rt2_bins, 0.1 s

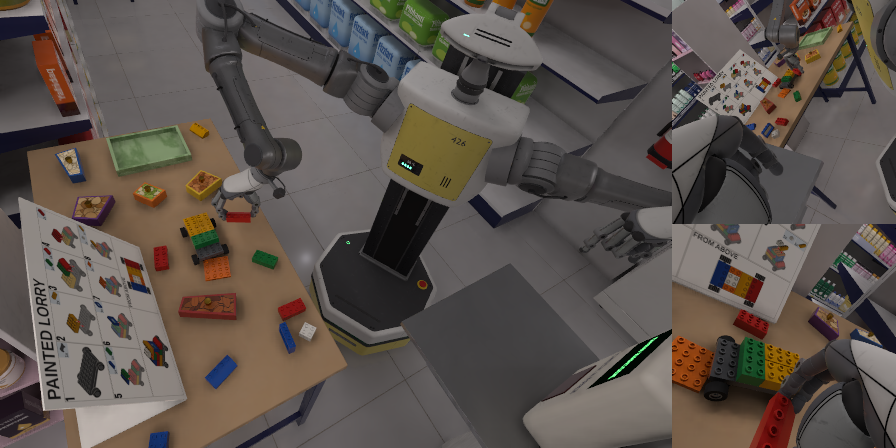R 444 -381 81, 1 0 -100, 58 -81 0, 57, tips 12 13 134, 25 87 136, 7 87 135, -11 47 60. L 271 398 378, 0 1 -100, -42 91 1, 55, tips 11 -2 134, 16 -100 136, 7 -47 80, -11 -44 71. Base. Camera 923 55 867, -60 -20 -77, -49 86 16

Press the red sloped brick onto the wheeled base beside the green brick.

0 133 129 133 128 128 108 150 128 128 128 128 128 128 128 128 128 128 128 128 128 128 128 128 128 128 120 128 128 128 128 128 128 128 128 128 128 128 128 128 128 128
